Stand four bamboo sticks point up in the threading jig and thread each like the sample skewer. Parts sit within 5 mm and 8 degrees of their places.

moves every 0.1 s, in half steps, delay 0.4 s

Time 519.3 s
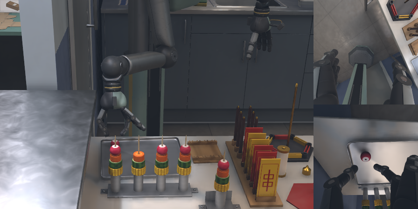C524 R465697633505595470599500516038t500472645i523599632m500527646r477602629e511654722 L602642710501600500442500418126t500576645i523426647m500426647r477426647e621539776

R500530504t500505500m500496500
R501522502
R501512502t500505500m500496500
R499504503t500505500m500496500
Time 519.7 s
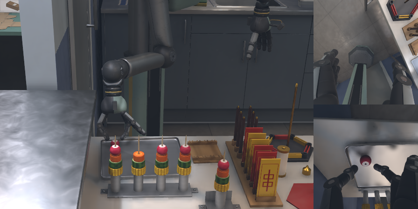C524 R465704633505595470599500515037t500472645i523601631m500526646r477602629e508654726 L602642710501600500442500418126t500576645i523426647m500426647r477426647e621539776

R499500503t500501500m500498500
Rt500503499i500498502m500493498r500498502
Rt500506498i500494505m500488496r500494505
Rt500508498m500487496
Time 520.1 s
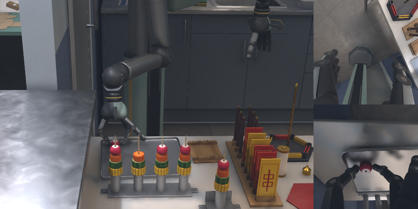C524 R465707633505595470599500515029t500476645i523603629m500523647r477602630e506655728 L602642710501600500442500418126t500576645i523426647m500426647r477426647e621539776

Rt500509497i500494505m500487496r500494505
R499498503499498498500i500494505r500494505
R499496503i500494505r500493505
R500484500t500508498i500493505r500494504
R498468501500496500500
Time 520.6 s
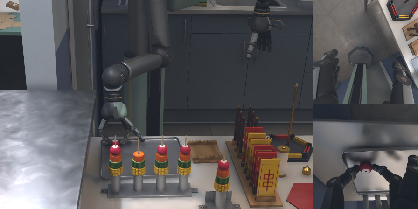C524 R465707633505595470599500515027t500477645i523596635m500522646r477596635e506655728 L602642710501600500442500418126t500576645i523426647m500426647r477426647e621539776

R500446496503490501500r500495503
R505428487503486501500
R511416466501480502500i500498501r500495503
R519416445502476499500
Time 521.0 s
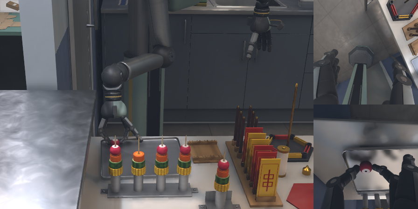C524 R465704633506595470598499517027t500477645i523590640m500522646r477589639e509654725 L602642710501600500442500418126t500576645i523426647m500426647r477426647e621539776

R525426423502474499500
R531430407502472499500i500497502r500498501
R534436399500470500500
R534438399500472500500
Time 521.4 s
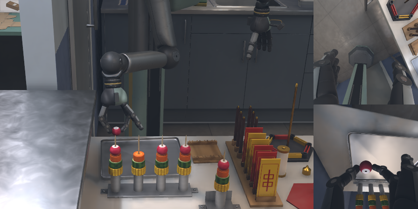C524 R469685623511595472594499534027t500477645i523587641m500522646r477584643e513651711 L602642710501600500442500418126t500576645i523426647m500426647r477426647e621539776

R536440399500472500500i500499500r500498501
R537438396497472499500
R535438397497472499500
R535440401497472499500i500498501
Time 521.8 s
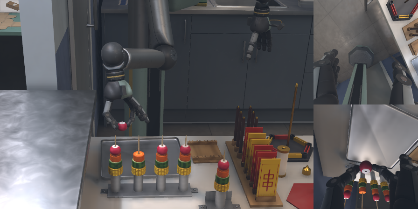C524 R476672601516596476585499553027t500477645i523585643m500522646r477583643e507644691 L602642710501600500442500418126t500576645i523426647m500426647r477426647e621539776

R533444408497476497500i500496502r500499500
R529450419497478497500
R521460438497482497500
R513474461497488499500i500498501r500497501
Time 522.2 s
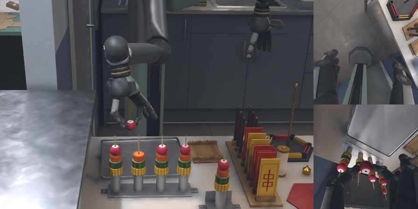C524 R484659578521596480571499570027t500477645i523583643m500522646r477581644e500630672 L602642710501600500442500418126t500576645i523426647m500426647r477426647e621539776

R509486481
R504492494
R503496501497500499500
hold
